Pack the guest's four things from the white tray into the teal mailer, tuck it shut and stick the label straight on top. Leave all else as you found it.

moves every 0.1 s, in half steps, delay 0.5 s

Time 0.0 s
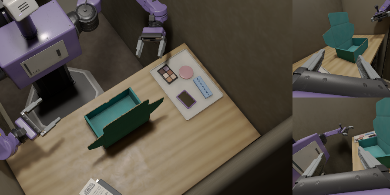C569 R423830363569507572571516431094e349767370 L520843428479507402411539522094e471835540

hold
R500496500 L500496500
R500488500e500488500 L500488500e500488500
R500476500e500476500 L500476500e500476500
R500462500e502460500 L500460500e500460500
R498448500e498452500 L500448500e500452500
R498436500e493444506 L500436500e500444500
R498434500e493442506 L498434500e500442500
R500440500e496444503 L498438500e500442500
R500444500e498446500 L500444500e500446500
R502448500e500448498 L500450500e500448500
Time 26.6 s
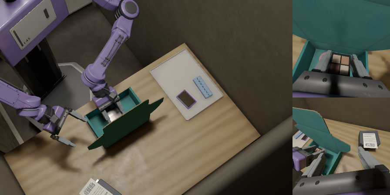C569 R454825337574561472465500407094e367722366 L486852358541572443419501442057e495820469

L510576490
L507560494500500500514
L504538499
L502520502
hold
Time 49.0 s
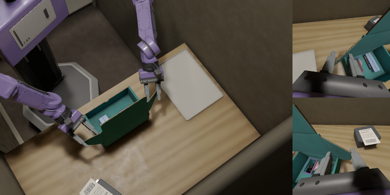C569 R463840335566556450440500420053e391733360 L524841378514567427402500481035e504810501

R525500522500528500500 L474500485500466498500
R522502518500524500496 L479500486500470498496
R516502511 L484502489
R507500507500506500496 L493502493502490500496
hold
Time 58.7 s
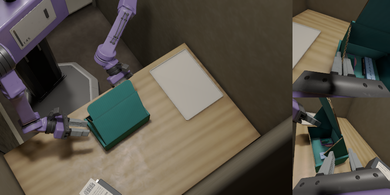C569 R459841347590544503525454415041e403737368 L504854384554553435426495433006e499822500

R500500498498494500500
hold
hold
hold
R513504502
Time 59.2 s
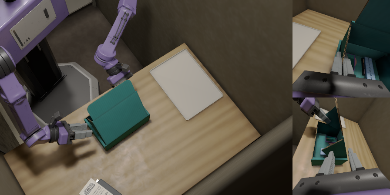C569 R460840345584548524550446432041e403738367 L504854384554553435426495433006e499821500

R523510502
R529516504
R530516506
R529510511
R527504513500500500493
R527498515
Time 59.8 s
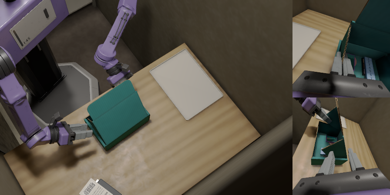C569 R461840345584548525551446433041e403738366 L504854384555553435426495433006e499821500

R527498515498500500492
R527496513
R525496511500500498492
R520496506
R515496505502500500492
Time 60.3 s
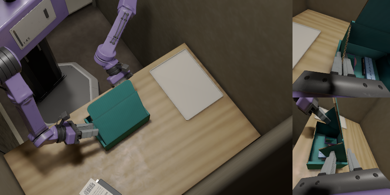C569 R467843346584548525551446433034e406741367 L504854384555553435426495433006e499821500

R513496502500500500500
R511496502500500500496 L500502498500500500512
hold
R504500501500500500497
L500500500
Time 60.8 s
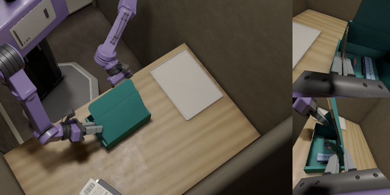C569 R471842348584548525551445434013e408741370 L505854385555553436426495433006e499821500

L496496503
L487486517
L476472531
L466458546
L468444551500500500492
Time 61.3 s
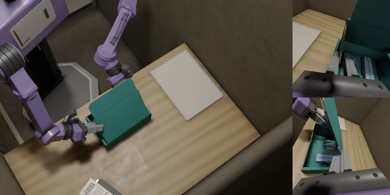C569 R473841349584548525551445434005e408741371 L504855384555553436426495433018e499822500

L484426552
L504406550
L524390540500502500496e513444544
L536382525500504500500e513444534
R500500498 L540382498502508500497e514452507
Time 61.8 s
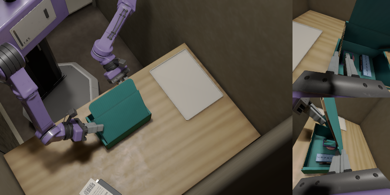C569 R473841349584549525552445434005e408741371 L501850389555553436426495433018e500820503

L539384470504510499500
L531390443504514501500
L518400425506520501500
L483430414506526501500
L445462407508530500500
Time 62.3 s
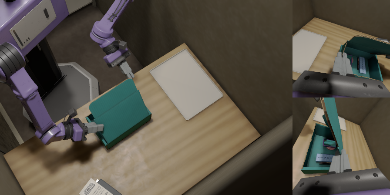C569 R473841349584549525551445434005e408741371 L503830398554553435425495434000e502810511

L414492407508532500500e501504402
L398508408508534500500e495508403
L393518413509534502500e489510406
L391522416509534502500e483508405
L394524417509532502500
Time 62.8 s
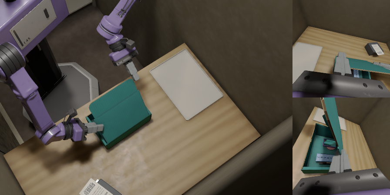C569 R473841349584549525551445434005e408741371 L506810385545556431417497444000e506802502

L398522421506532501500
L413518434506526501500
L435512452504520501500
L462508473
L481504487
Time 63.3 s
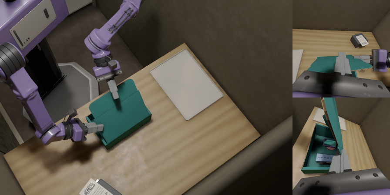C569 R473841349584549525551445434005e408741371 L486812367527562426406499465000e506802482

L495502497500502500500
hold
hold
hold
hold
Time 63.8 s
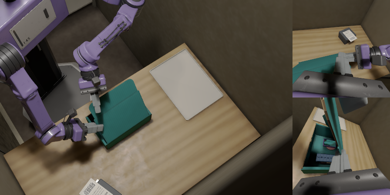C569 R473841349584548525551445434005e408741371 L471815356516565425402500479000e501802467

hold
L498498500
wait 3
R498502500497502496500 L498512519500502500500
R496504503495502495500 L493522536
R497506505493502493500 L489528545500502500500
R495508507491500494500 L482526542500502500500
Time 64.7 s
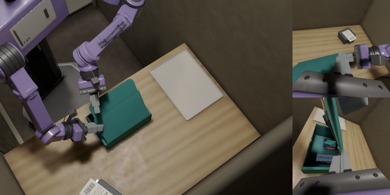C569 R473841349584549525551445434005e408741371 L470815355515565425402500480000e501802467

R496508509488500492500 L474534542
R494510509486500491500 L466546546
R494512509485500489500 L465558548e498534533
R494512509485500487500 L464566546
R493510507487502486500 L469574541
R495508507487502488500 L478578531
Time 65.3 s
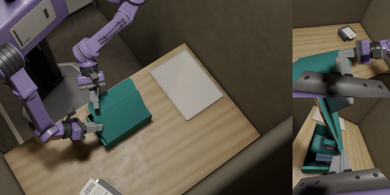C569 R472842349585547522549441436005e408741370 L469818362515564425402500481000e503805472

L487574517
L495564505
R500498502502500498500 L503556495
R500498500 L508552490
L511548485
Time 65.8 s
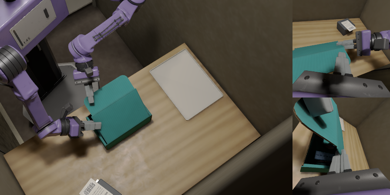C569 R471845351588543518545431443005e409743369 L463827370514564425402500481000e502811479

L514544481
L518538478
L520532476e491518494
L518526476
L518522476
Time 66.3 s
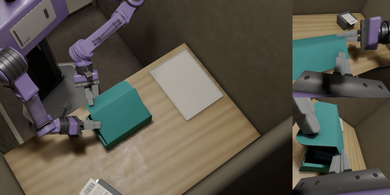C569 R470846352590541516542427447005e409744368 L461841372514564425402500482000e501816482

L515516483
hold
L505506495
hold
hold
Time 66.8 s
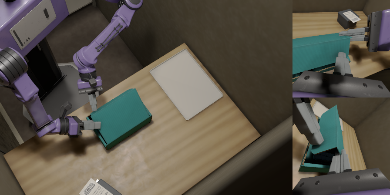C569 R470846352590540516542427446005e409744368 L464848368514564425402500482000e499820481

R497504505495500497500 L500508502
R494508509490500492500 L497516507
R492514512485500487500 L494524509
R491518514481500486500 L494530509
R491520514478498484500 L495534507
R491522514476498484500 L495534507
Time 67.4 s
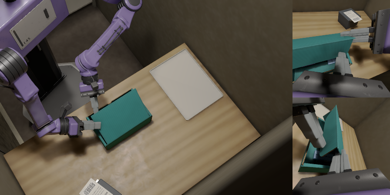C569 R470845352590540516542427446005e409744368 L466850366514564425402500482000e499820480

R491524514476498484500 L495526507
R491524514478498484500 L496516509
R492522512481498486500 L495504507
R492520512484498489500 L495496507
R494516509
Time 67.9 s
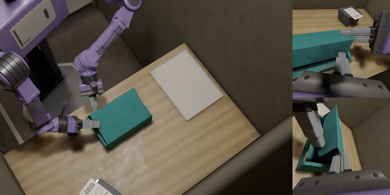C569 R469848353593534511535418455005e411748366 L464854368514564425402500482000e498822482

R495510507493500497500
L502496498
R497506505
hold
hold
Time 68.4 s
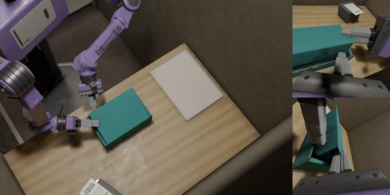C569 R468852355597525507525409468005e413755362 L463857370514565425402500482000e497823484

hold
L491476514
L484454530
L493418526498504498500e519468513
L514402509500506500500e524458505
L543420489500506500500
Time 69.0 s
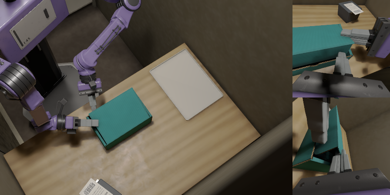C569 R468852355597523506524407471005e413756361 L463858370514565426402500482000e497823484

L567456476500504500500
L578494472
R498504500500498502511 L582514471
R496504501 L576522474
R494508501500498500519 L567522478
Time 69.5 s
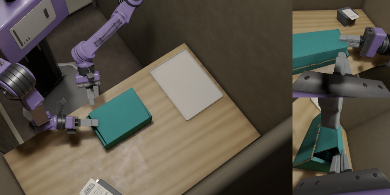C569 R468853356597523506524407471005e413756361 L461847374513565425401500483000e500819486

R492508500 L544516485
R489510498500500500503 L523510493
R481510498
R475506497
R463500497e494500493
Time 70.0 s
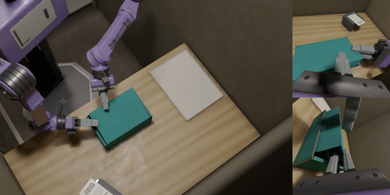C569 R467853356597524506524407471024e413756361 L478844369512565425401500485000e502816488

R455494499
R451490498 L496508503
R453488499 L495516505
R459490500 L493524507
R469492500 L494526509
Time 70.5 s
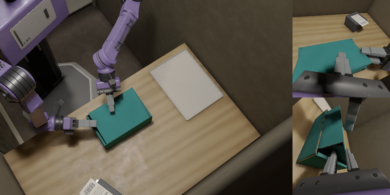C569 R465854356597523506524407471027e413758359 L482846367512565425401500485000e502816488

R482496500 L494530511
L494532511
L496534509e490520510
L495534507
L497534505
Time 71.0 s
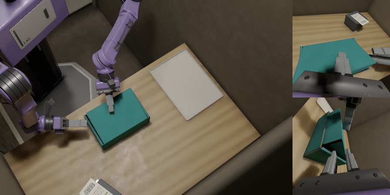C569 R455853355597524506525407471027e410756357 L481848368512564424401500485000e502817489

L497532505
L498528502
L498524502
L500520500
L500516498
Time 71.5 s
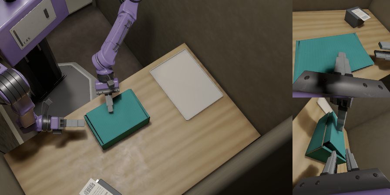C569 R453852355597524506524407471027e409756356 L480855370512564424401500485000e500820491

hold
hold
L502510500
hold
hold
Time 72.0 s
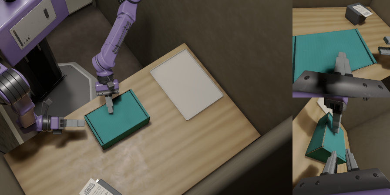C569 R453852355597524507524407471027e409756356 L480859370512564424401500485000e499822492

hold
hold
R502502498
R504502497
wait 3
L502490500
L502468500
L502450500
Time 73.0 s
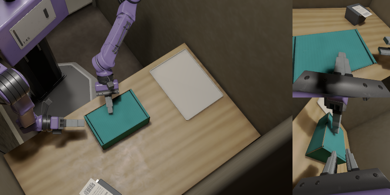C569 R453852355597523507524407471027e409756356 L480859370512564424401500485000e499822492

L500442498
L498460500
hold
hold
L502498500
hold
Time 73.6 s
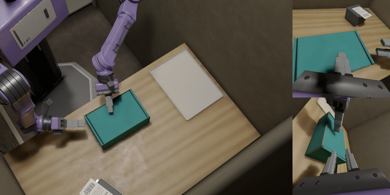C569 R454852355597524507524407471027e409756356 L480856370512564424401500485000e500820491

hold
hold
hold
R498500498 B500500501
R496500499 L500500502 B500500503
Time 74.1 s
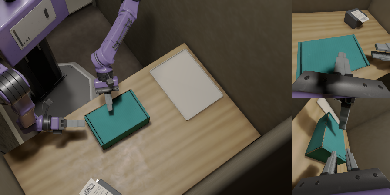C569 R454852355597524507524407471027e409756356 L480851370512565425401500485000e501818491

R493500497500502500500 L503500505 B501500506
R492500500 L506500509500498500500 B501500509
R489500498 L510500510 B502500511
R485500497500502500500 L510500510 B502500513
R480500494502504500500 L508500509500498500500 B502500515
R478500490502506500500 L508500509 B502500518
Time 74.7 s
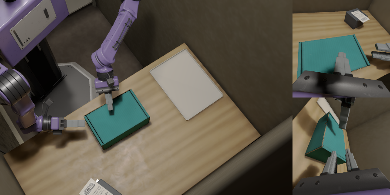C569 R454852355597524507524407471027e409756356 L480851370512565425401500485000e501818491

R473500487500508500500 L506500509500496500500 B503500519
R469500486500508500500 L506500509e498506509 B503500521
R464500485500508500500 L506500507 B503500522
R462500481500508500500 L506500507500498500500 B503500524
R459498480500510500500 L504500507 B504500524
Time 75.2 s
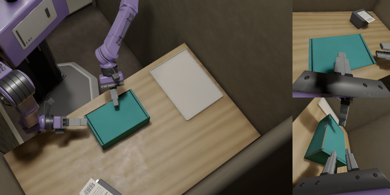C569 R456852357597524509525408471027e413756355 L486851376516565425402500479000e501817497

R457500478500510500500 L503502505 B504500525
R455500478500512500500 L503500504 B504500525
R453500477500512500500 L503500504500498500500 B503500526
R451500477500512500500 B503500526
R450500475500512500500 L501500504 B504500526
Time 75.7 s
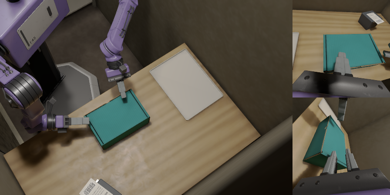C569 R458852358597524511526408472027e419757353 L494850385523565427405500470000e498818506

R450500475500512500500 B504500525
R452500475500512500500e477512468 L500502498 B504500524
R454502475500512500500e477512468 B503500524
R452500475500512500500e478512470 L497500496500502500500 B503500523
R454500477500510498500 L497500496 B503500521
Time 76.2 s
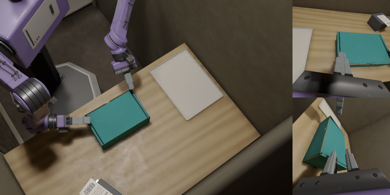C569 R459852359596524512526408472027e425758350 L502851395530565430408500460000e495818516

R457498478500510498500 L497498495 B503500519
R461500477500510500500 L496498493500502500500 B502500517
R463502479500510500500 L498500490 B502500516
R465500480500510500500 L496500491 B502500513
R468500484500508500500 L496500491500502500500 B502500511
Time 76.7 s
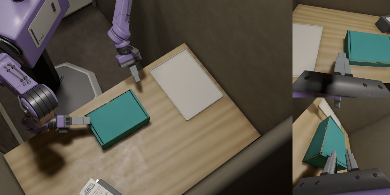C569 R459852358596524511526408472027e431760345 L508851403535565432411500454000e491818524

R473500485500506500500 L496500491 B501500509
R477500488500506500500 L496500489500504500500 B501500507
R482500489 L494500489
R486500493500504500500 L493498487500504500500
R488500492 L496498489
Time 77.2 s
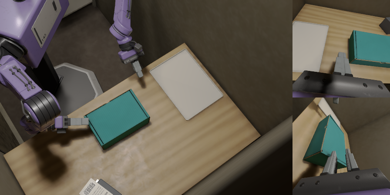C569 R457852357597523510525408471027e434762341 L512851409539565434414500449000e488818529

R491500494500502500500 L496498491
R493500495500502500500 L498500492500502500500
hold
L500500498
hold
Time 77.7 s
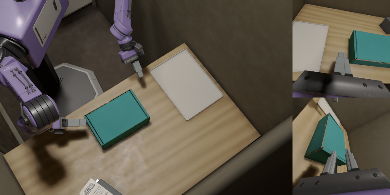C569 R455852356597523508525408471027e433763338 L512851408538565434413500450000e487818528

hold
R500504480496506501500 L500498488500508500500
R499506455495514503500 L499498474500516500500
R496512421489524504500 L499494453498528500500
R496516397487530505500 L496494440498538500500
R494520381483536506500 L496490429496544501500
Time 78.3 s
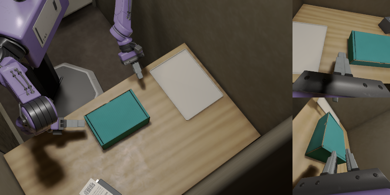C569 R453852355597523507524408471027e432763337 L511851407537565434413500451000e488818527

R495520374483538507503 L495490425496548499500
R493518375481540508500 L495488425496548499500
R493518373481540508500 L495488425496548499500
R493518375481540508500 L496488427496548501500
R491518373483540507500 L496488427496548501500
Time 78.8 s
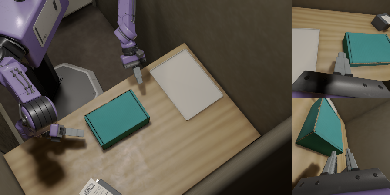C569 R453854342596526493523406473027e432763337 L511850399526564428406499466000e490817523

R492516379483538506500 L496488427496548499500
R492514389485536505500 L494488428496548499500
R493512414487528505500e496510493 L495490434496544499500
R494508440491522504500e499506496 L494490440496540499500
R495506466 L495492454496532499500
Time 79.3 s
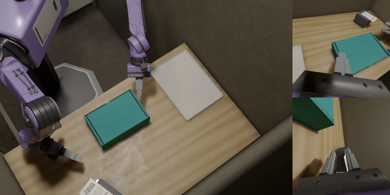C569 R452858316589527464521404480030e433765337 L510848384500563422400499499000e493812511

R497502486498506502500 L496494468498524500500
hold
hold
hold
hold
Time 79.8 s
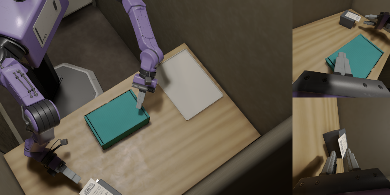C569 R451861297579525444520403485030e433767336 L509846370475561424405500531000e492810491

hold
hold
R520504490500498500500
R539510482
R550512474
R544512475500498500492 L500500500
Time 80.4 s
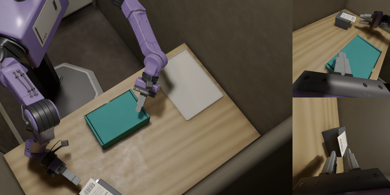C569 R450861296578526443521403484030e433767336 L509845367469560426408500538000e491809483

R527504482
R513498491500500500494
R504496497
hold
hold
R500498500500500500494
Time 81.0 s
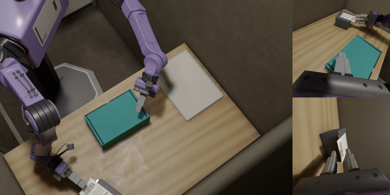C569 R457863292578526443521403485022e433768336 L509845367470560426407500538000e491809484

hold
R500500500500500500497
R500500502
R500500502500500500497
hold
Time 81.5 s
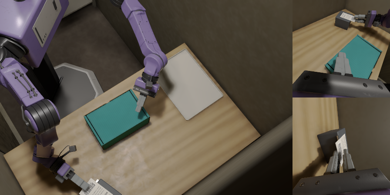C569 R459863291578526443521403485016e433768336 L509845367470560426407500538000e491809484

hold
hold
R498478500
R498450502
R498422502
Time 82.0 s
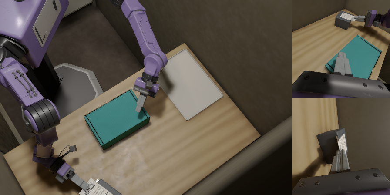C569 R459862291578525443520403485001e433767336 L509845367470560426407500538000e491809484

R500412510
R509420535500504500500
R519436564500508500500e508430558
R529462594500512500500
R533482614500516500500
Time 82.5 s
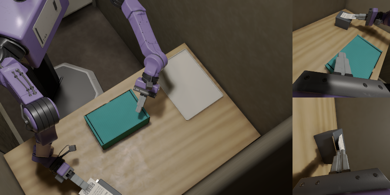C569 R459858291578526443521403485000e433764337 L509846366469560426407499538000e491809484

R536496627500516500500
R536500629500518500500
R536502629500516500500
R536502629500516500500
R536502629500516500500
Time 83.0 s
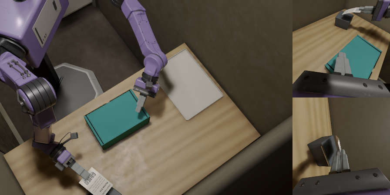C569 R461845299576526441520403484000e433749347 L509845367469560426408500538000e491809483

R537502631500516500500 L500500500
R536500629500518500500
R536500629500518500500
R536500629500518500500
R536502629500516500500
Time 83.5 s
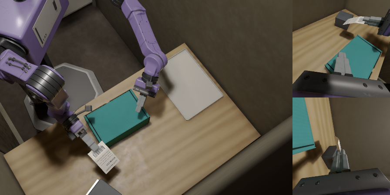C569 R469844328567526431518403481000e438747355 L509845367469560426407500538000e491809484

R534508626500516500500
R529516613500514500500
R518532580
R507544545
R500548518
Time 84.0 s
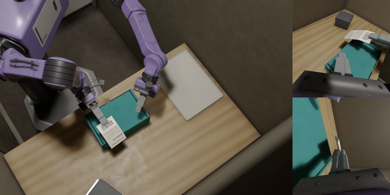C569 R477844355558526423516403479000e447751366 L509845367469560426407500538000e491809483

R497546507
R495542505
R495538505
R497526505500500500500
hold
